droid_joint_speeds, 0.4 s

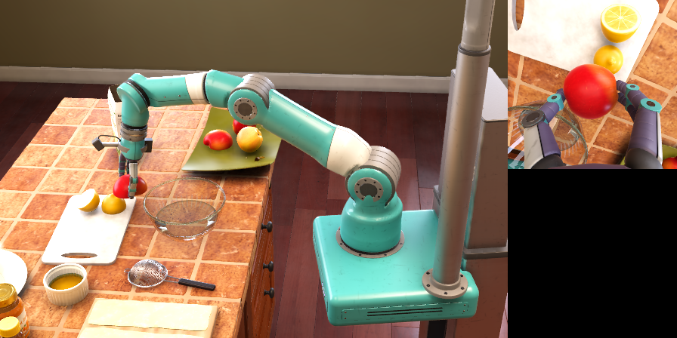R joints 21 54 47 -16 82 29, 593 -172 86, 20 6 -98, 25 -97 -1, 64, tips 0 -41 122, 10 36 123, -10 39 123. Torso joints 536. Camera 344 1308 1036, -2 -85 -53, -100 5 -4

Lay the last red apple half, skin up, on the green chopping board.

[0.52, -0.13, 0.28, 0.23, 0.00, -1.00, 0.53, 0.000, 0.000, 0.000, 0.000, 0.000, 0.000, 0.000, 0.000, 0.000, 0.000]
